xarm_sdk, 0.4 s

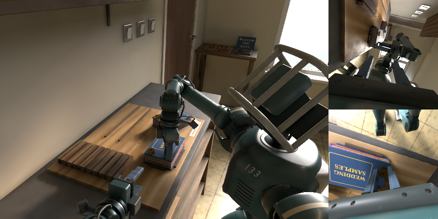R 328 -153 77, 0 1 -100, -8 100 1, 23. L 432 38 138, -41 -90 -17, -7 -16 99, 50. Base. Camera 419 540 625, -9 -88 -47, -100 8 4
right.set_servo_cartesian([327.6, -153.3, 76.7, 179.6, -0.1, -175.5])
right.set_gripper_position(180)
left.set_servo_cartesian([432.3, 38.2, 138.1, 99.9, 0.0, -24.6])
left.set_gripper_position(387)
base.move(0.0, 0.0, 0.0)

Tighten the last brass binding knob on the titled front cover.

right.set_servo_cartesian([327.9, -154.5, 75.6, 180.2, -0.3, -227.5])
right.set_gripper_position(134)
left.set_servo_cartesian([432.6, 37.9, 138.2, 99.9, 0.0, -24.6])
base.move(0.0, -0.2, 0.0)
